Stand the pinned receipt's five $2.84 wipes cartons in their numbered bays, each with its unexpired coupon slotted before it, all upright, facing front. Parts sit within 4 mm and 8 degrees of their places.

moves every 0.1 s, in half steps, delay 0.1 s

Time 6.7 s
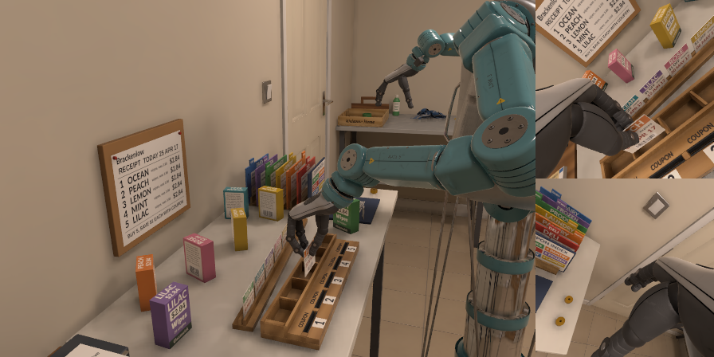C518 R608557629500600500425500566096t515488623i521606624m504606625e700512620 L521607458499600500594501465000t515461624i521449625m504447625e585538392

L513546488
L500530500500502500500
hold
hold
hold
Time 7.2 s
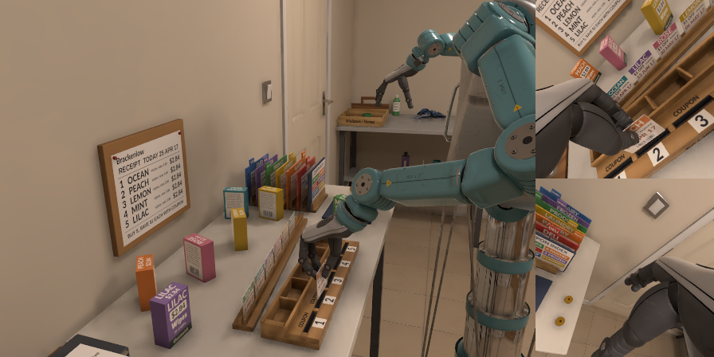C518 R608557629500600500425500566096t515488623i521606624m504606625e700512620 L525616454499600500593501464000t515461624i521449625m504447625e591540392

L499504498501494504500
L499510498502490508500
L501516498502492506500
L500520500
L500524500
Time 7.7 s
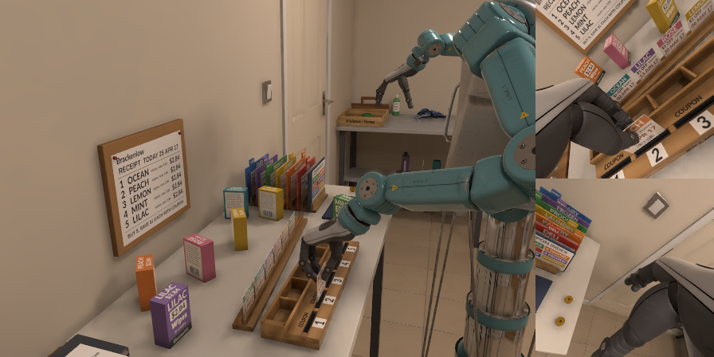C518 R608557629500600500425500566096t515488623i521606624m504606625e700512620 L525617453496600501595504469000t515461624i521449625m504447625e596544394

L500522500
L500516500499506498500
L500508500499510498500
L498508501500508500500
L500508500
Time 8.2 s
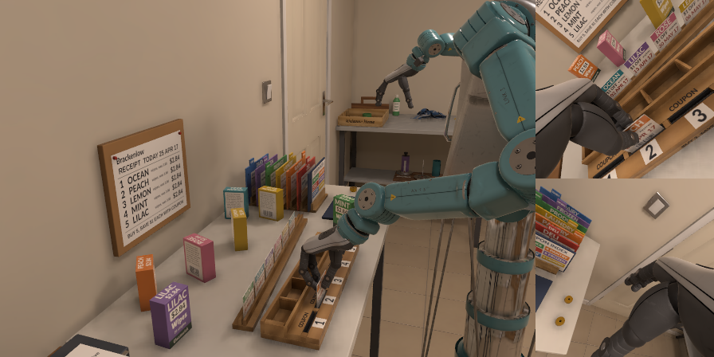C518 R608557629500600500425500566096t515488623i521606624m504606625e700512620 L525622453497600501594503465000t515461624i521449625m504447625e594545395

L500506500
hold
hold
hold
Lt501496499i500503499m500501500
Lt499500500i500501500m500501500
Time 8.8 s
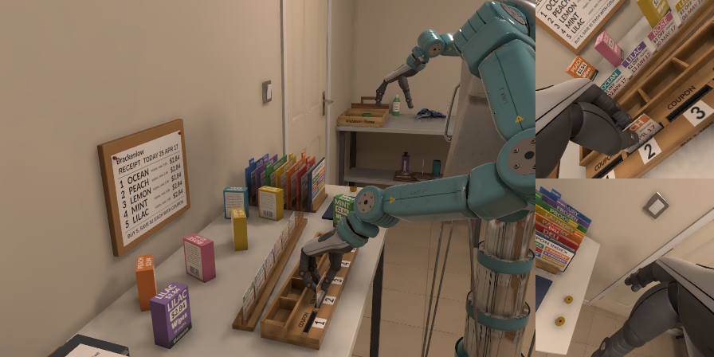C518 R608557629500600500425500566096t515488623i521606624m504606625e700512620 L525623453496600501593504464000t515461624i521449625m504448625e594545395

Lt500501500i500499500m500499500
Lt500502500i500498500m500498500
Lt500502500i500497500m500497500
Lt500503500i500497500m500497500
Lt500508500i500490500m500491500
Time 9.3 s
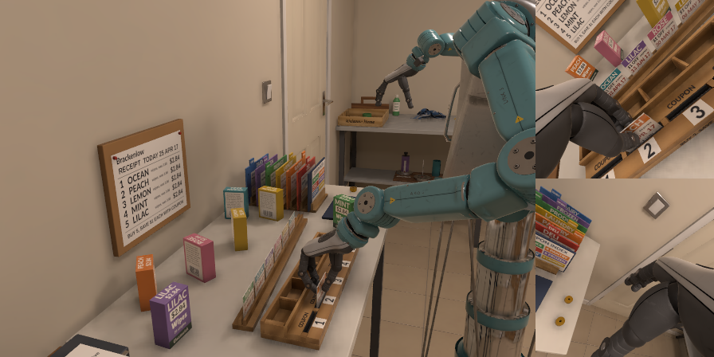C518 R608557629500600500425500566096t515488623i521606624m504606625e700512620 L525623453496600501593504464003t515464624i521446626m504445625e594545395

Lt500508500i500489500m500490500
hold
hold
hold
hold
hold
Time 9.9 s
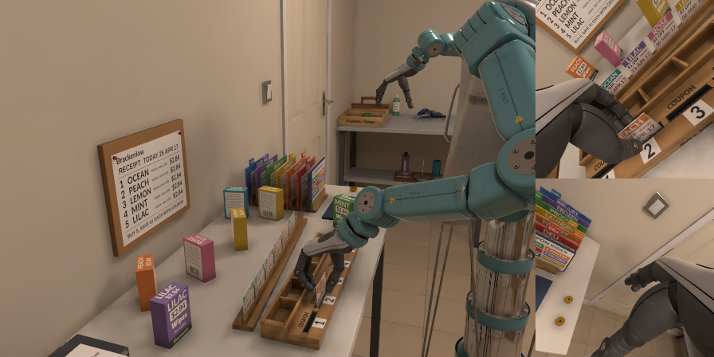C518 R608557629500600500425500566096t515488623i521606624m504606625e700512620 L525623453496600501593504464022t515472624i521435626m504435625e594545395

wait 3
L500486500
L500460500e487470483
L495432505e479458477
L487412514499500498500
L473414530
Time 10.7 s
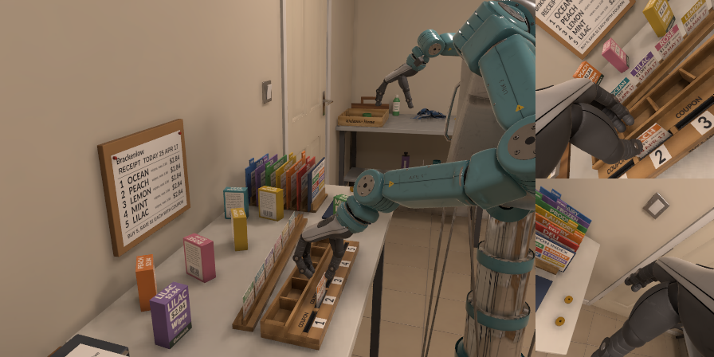C518 R608557629500600500425500566096t515488623i521606624m504606625e700512620 L525615454496600501593504464022t515472624i521435626m504435625e592540392

L454430550499498498500
L437456566
L427480573500498500500
L426498575500498500500
L427510579500496500500
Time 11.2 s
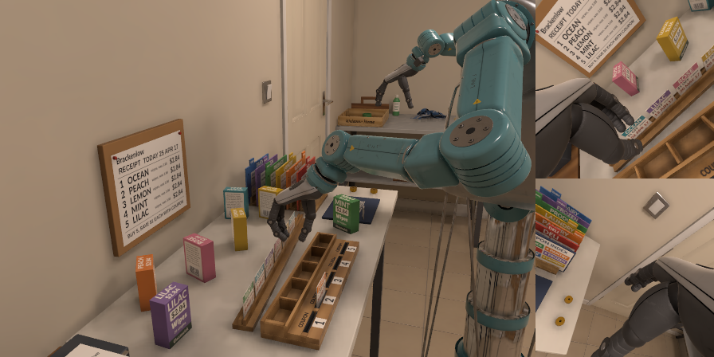C518 R608557629500600500425500566096t515488623i521606624m504606625e700512620 L510600469498600501594503466022t515472624i521435626m504435625e574539396

L434516583
L442518589500498500500
L454518596500498500500
L471518602502498499500
L491518607502498499500
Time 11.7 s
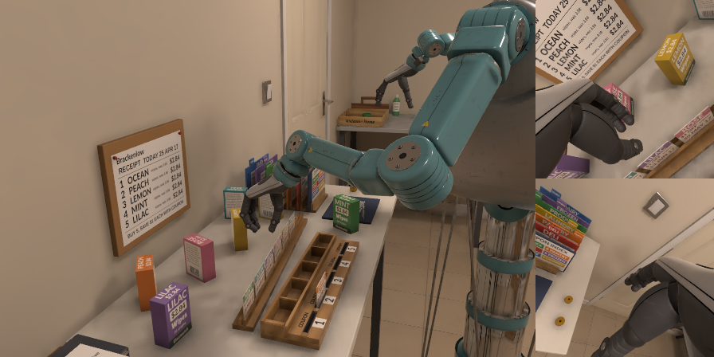C518 R608557629500600500425500566096t515488623i521606624m504606625e700512620 L495605491499600499595501468023t515472624i521435626m504435625e558552419

L509518606500498500500
L525518603500498500500
L538516597
L548516595500498500500
L555516591500496500500e517522574
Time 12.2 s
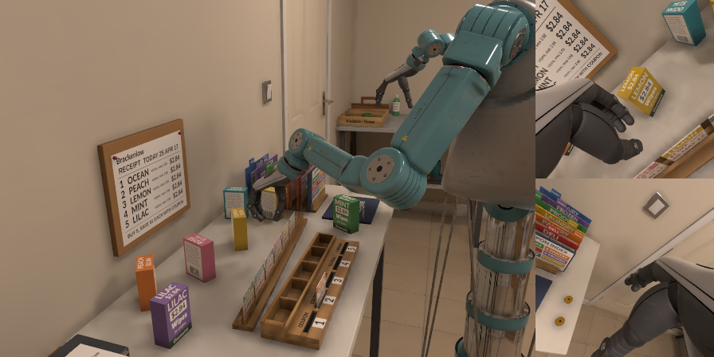C518 R608557629500600500425500566096t515488623i521606624m504606625e700512620 L500610518500600499595500470023t515472624i521435626m504435625e557563443

L554516589
L551516583502498499500
L545514570
L534510555
L522506533500498500500
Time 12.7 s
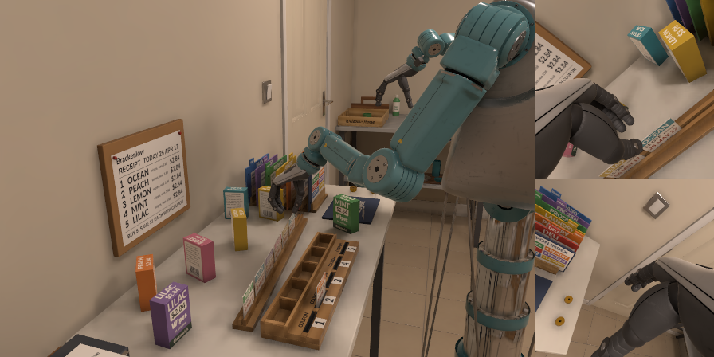C518 R608557629500600500425500566096t515488623i521606624m504606625e700512620 L513614539500600500596500472023t515472624i521435626m504435625e562568462

L508502514
hold
hold
hold
hold
L502520499500502500500t500497500i500504500m500502500
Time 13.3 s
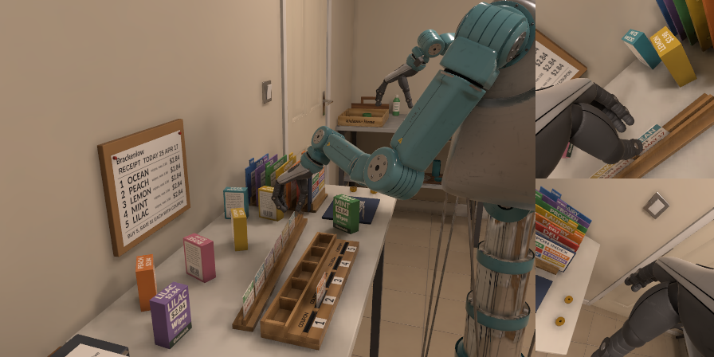C518 R608557629500600500425500566096t515488623i521606624m504606625e700512620 L515614543500600500596500473023t515472624i521435626m504435625e563568466

L501540498t500495500i500506500m500505500
L501546498t500495500i500506500
L500536500t500496500i500506500m500505500
L501520502t500496500i500506500m500505500
Lt500496500i500506499m500505500
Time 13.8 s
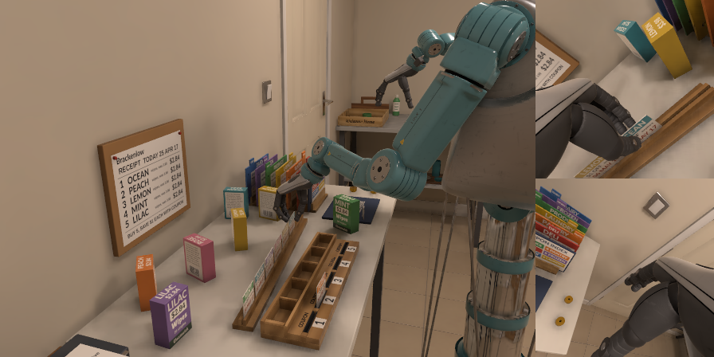C518 R608557629500600500425500566096t515488623i521606624m504606625e700512620 L515622542500600500596500472012t515467624i521441626m504440625e565569467

L500500500t500496500i500507499m500505500
Lt500496500m500505500
Lt500496500i499500500m500505500
Lt500499500i500501500m500500499
Lt500495498i500504498m500500499
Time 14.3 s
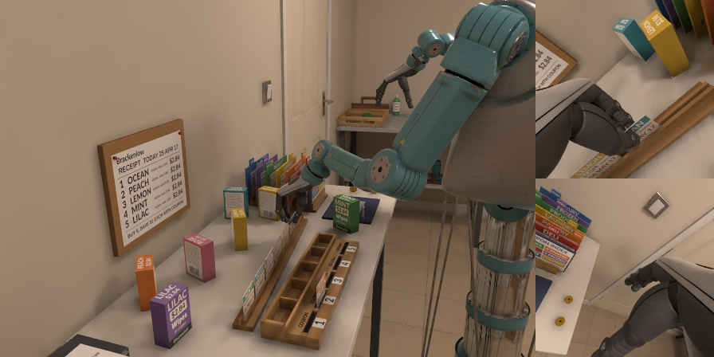C518 R608557629500600500425500566096t515488623i521606624m504606625e700512620 L515623542500600500596500472000t515462625i521448626m504447625e565569467

L500496500t501493497i500507498m500501499
L500472500i499506498
L500440500t501493498i499506498m500502499e483492492
L499412496
L496402487
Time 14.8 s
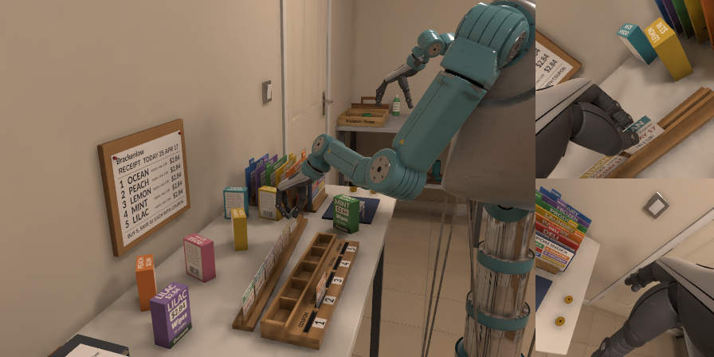C518 R608557629500600500425500566096t515488623i521606624m504606625e700512620 L515617542500600500596500472000t515461624i521449625m504447625e564568466

L487418456499502498500
L476444424
L470472402500502500500
L470492394500502500500
L473502391e495480395
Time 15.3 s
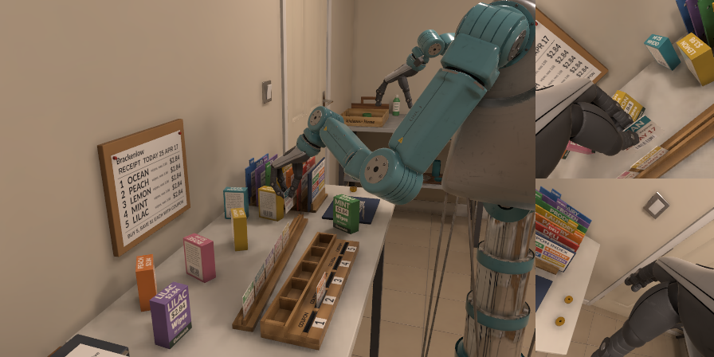C518 R608557630500600500425500566096t515488623i521606624m504606625e700512620 L512600531500600500596500471000t515461624i521449625m504447625e559566453

L475504391498502501500
L479504390500504500500
L483504388
L489504389499502498500
L496504389
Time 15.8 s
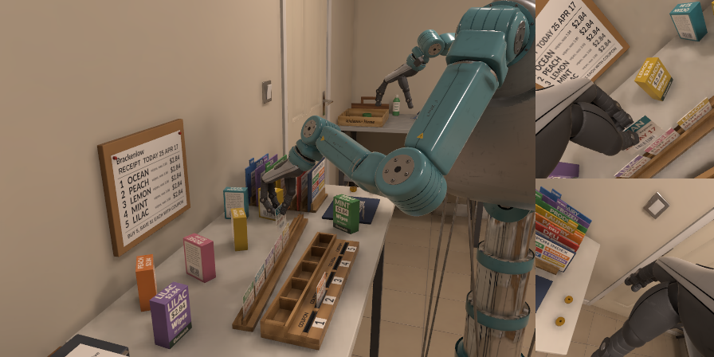C518 R608557629500600500425500566096t515488623i521606624m504606625e700512620 L506600502500600500595500468000t515461624i521449625m504447625e560558425

L501504387498502501500
L508502388
L516502389500502500500
L523504392500502500500
L532506393500502500500
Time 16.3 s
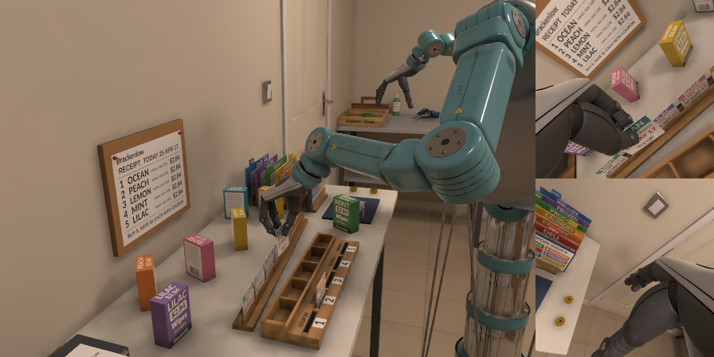C518 R608557629500600500425500566096t515488623i521606624m504606625e700512620 L506600470500600500594500467000t515461624i521449625m504447625e569543401

L536506392498502499500
L536508392498502499500e593474461
L535514397498502501500e602498479
L530538415e592526501
L520560440e566546519
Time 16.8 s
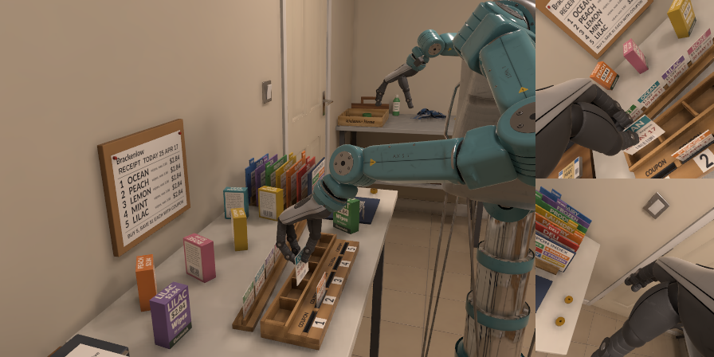C518 R608557629500600500425500566096t515488623i521606624m504606625e700512620 L515602443500600500593500464000t515461624i521449625m504447625e591534389

L510564470e534546524
L504554491e509530518
L500530500e499516511
L501510502500502500500e499506504
Le502500499
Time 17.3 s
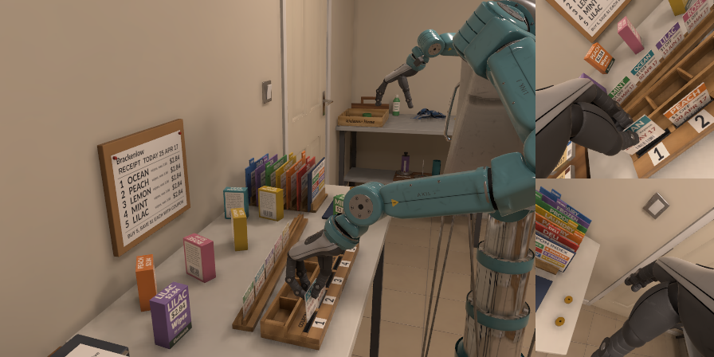C518 R608557629500600500425500566096t515488623i521606624m504606625e700512620 L518615434500600500593500464000t515461624i521449625m504447625e600542393

hold
hold
L499506498505492505500
L499510496510486512500
L499516498509490510500
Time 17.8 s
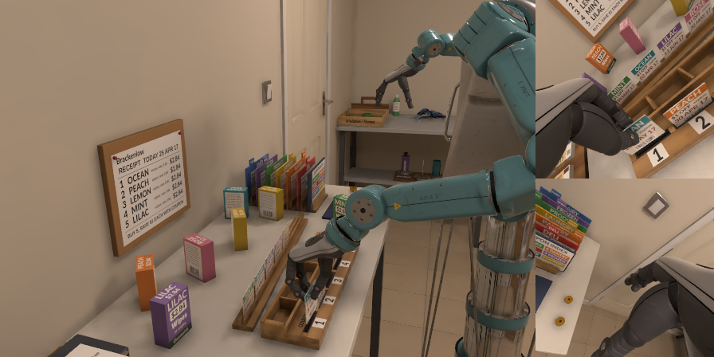C518 R608557629500600500425500566096t515488623i521606624m504606625e700512620 L518616434498600502594503467000t515461624i521449625m504447625e601543393

L500520500
L500524500500500500500
L500524500
L500516500500506500500
L500510500499510498500
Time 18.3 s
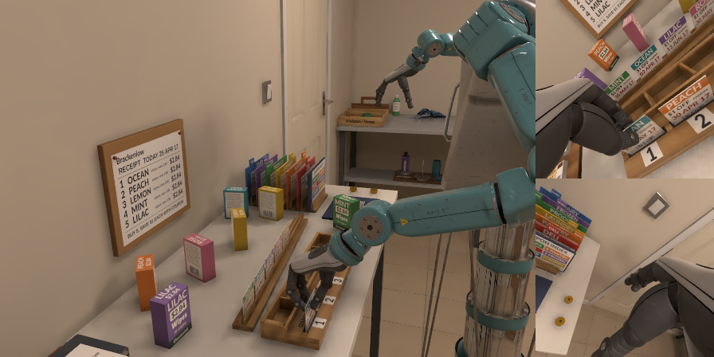C518 R608557629500600500425500566096t515488623i521606624m504606625e700512620 L518622434495600505595507469000t515461624i521449625m504447625e604548397

L500508500499508498500
L498508501
Lt500493498
hold
hold
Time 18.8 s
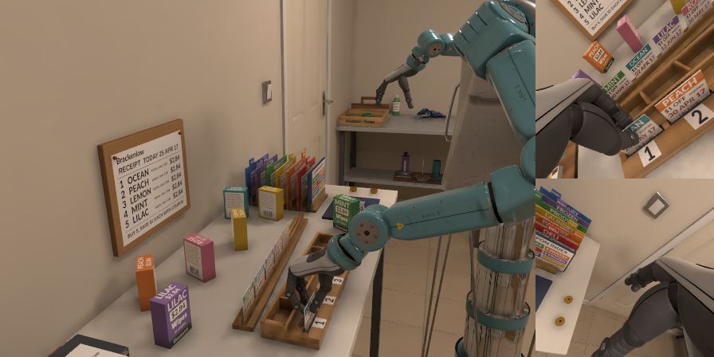C518 R608557629500600500425500566096t515488623i521606624m504606625e700512620 L517623434495600505593506465000t515461624i521449625m504447624e601546395

hold
Lt500497499i500503499m500501500
L502504499t500501500i500501500m500501500
Li500499500m500499500
Lt500501500i500498500m500498500
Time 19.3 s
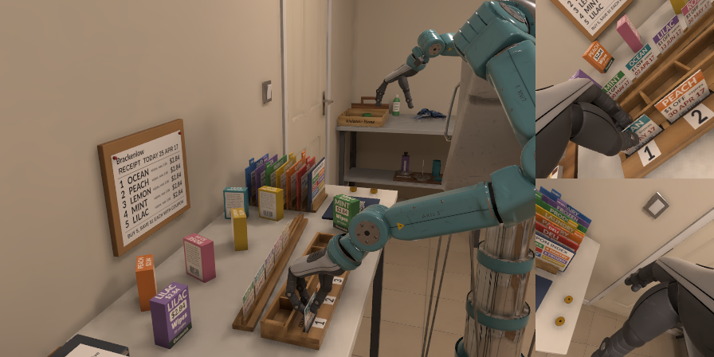C518 R608557629500600500425500566096t515488623i521606624m504606625e700512620 L518623434495600505593506465000t515462624i521448626m504448625e601546395

Lt500502500i500497500m500497500
Lt500503500i500497500m500496500
Lt500508500i500489500m500491500
Lt500511500i500486500m500488501
Lt501508500m500490501
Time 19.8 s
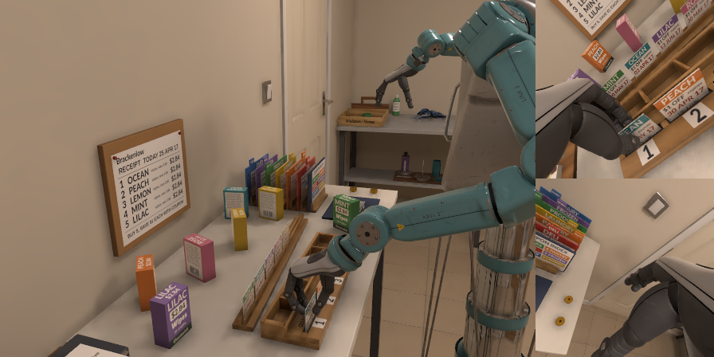C518 R608557629500600500425500566096t515488623i521606624m504606625e700512620 L518623434496600505593506465013t515468624i521441626m504440625e601546395

hold
hold
Lt500501500
hold
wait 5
L500486500
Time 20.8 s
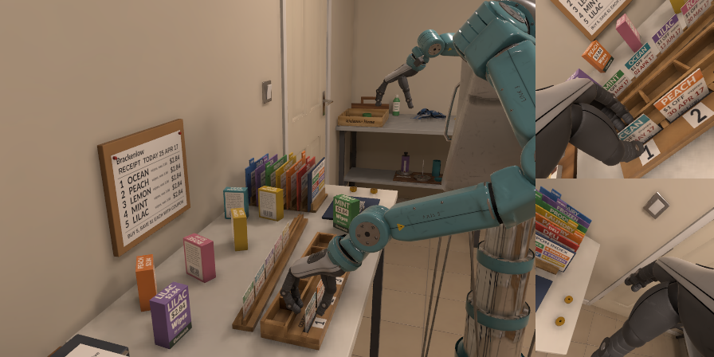C518 R608557629500600500425500566096t515488623i521606624m504606625e700512620 L518623434495600505593506465028t515474624i521432626m504432626e601546395

L500458500
L498436515500502500500
L494426543498504501500
L491428571498506499500
L487436587499506498500
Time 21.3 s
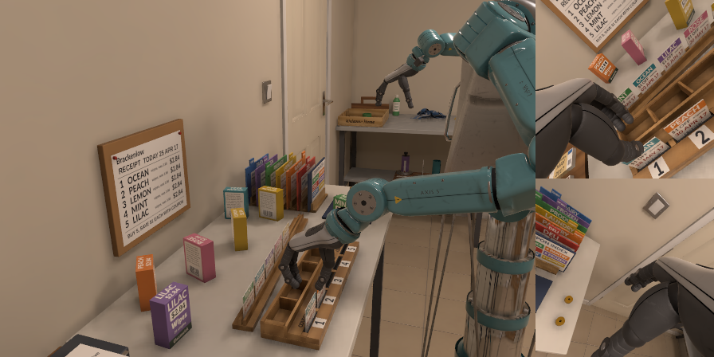C518 R608557629500600500425500566096t515488623i521606624m504606625e700512620 L517610440495600504593506463028t515475624i521432626m504432626e602543393

L487446593499506498500
L488452597499506498500
L488454599500508500500
L488454599500508500500
L488454599498508499500
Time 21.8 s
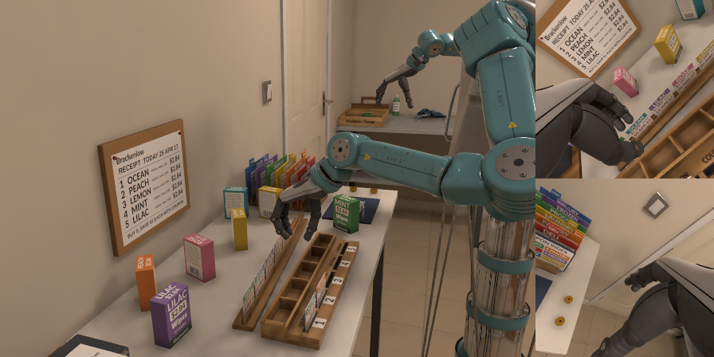C518 R608557629500600500425500566096t515488623i521606624m504606625e700512620 L514596465497600504590505458028t515475624i521432626m504432626e589550399

L488456599498506499500
L487456599499506498500
L487456599500508500500
L488454599500508500500
L488454599499506498500
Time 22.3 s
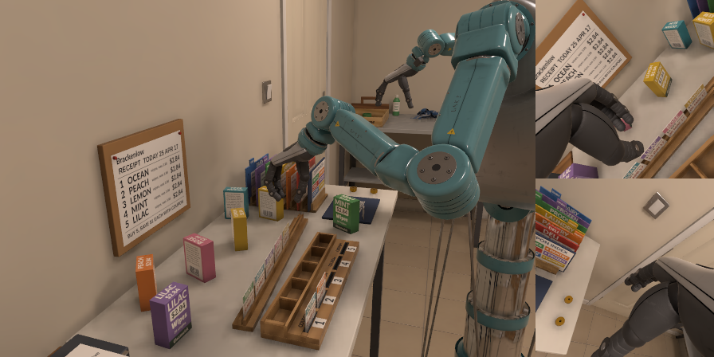C518 R608557629500600500425500566096t515488623i521606624m504606625e700512620 L510585491498600502588503452028t515475624i521432626m504432626e568555413

L487454599499506498500
L487454599500508500500
L487454601500508500500
L489454601500508500500
L488454599500508500500
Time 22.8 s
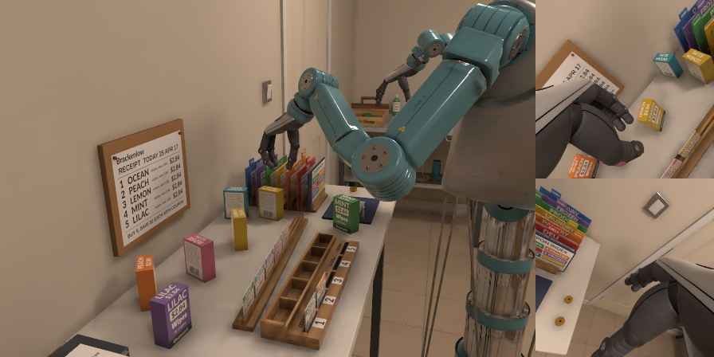C518 R608557629500600500425500566096t515488623i521606624m504606625e700512620 L507573517499600501585501447028t515475624i521432626m504432626e551557439

L487454599500506500500
L488456597500506500500
L489458593500506500500
L491464577500506500500
L494472560
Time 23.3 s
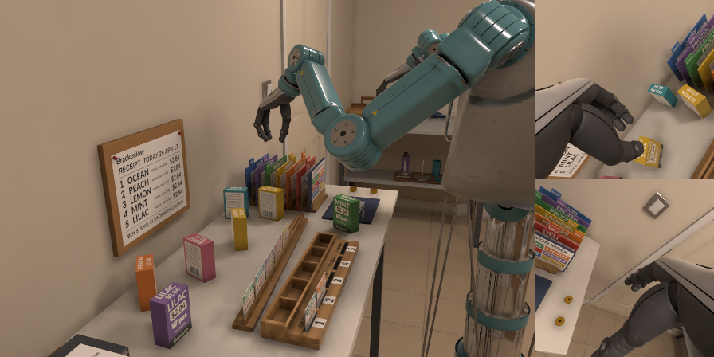C518 R608557629500600500425500566096t515488623i521606624m504606625e700512620 L504561542500600500581500442028t515475624i521432626m504432626e543551465

L496484537500502500500
L498492515
hold
hold
hold
B500501501
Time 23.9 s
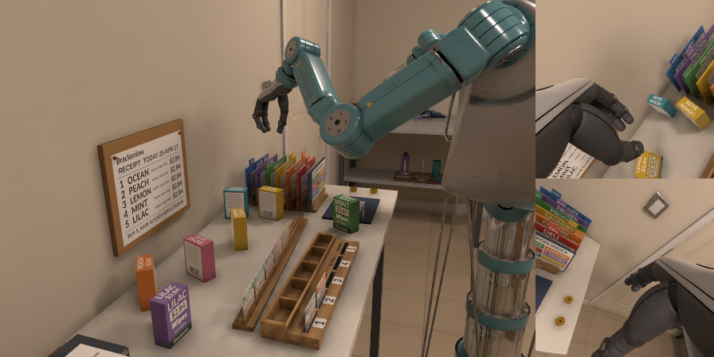C518 R608557629500600500425500566096t515488623i521606624m504606625e700512620 L503558548500600499581500441028t515475624i521432626m504432626e541547474

B497507508
B491518521
B485532536
L497500488502500499500 B480543548
B476550556
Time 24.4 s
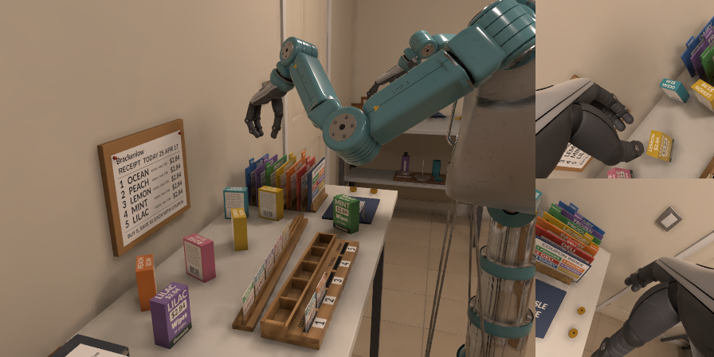C518 R595557617500600500420500560096t515488623i521606624m504606625e690512615 L497558528500600499585500447028t515475624i521432626m504432626e541547460

B473553560
B473552560
L502498501 B475548556
B479541548
B485531536
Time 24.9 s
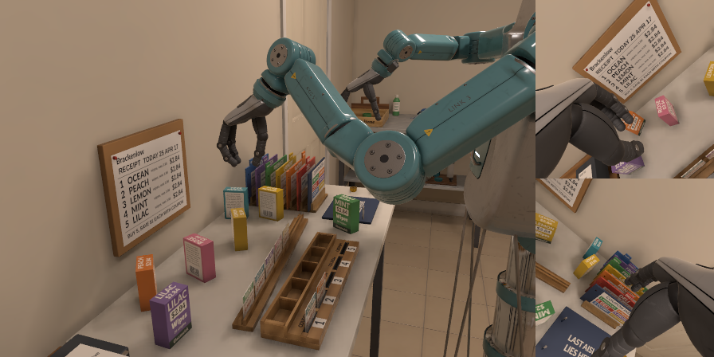C518 R564557571500600500409500541096t515488623i521606624m504606625e658512592 L488558463500600500594500467028t515475624i521432626m504432626e545547408

B492519522
hold
hold
hold
hold
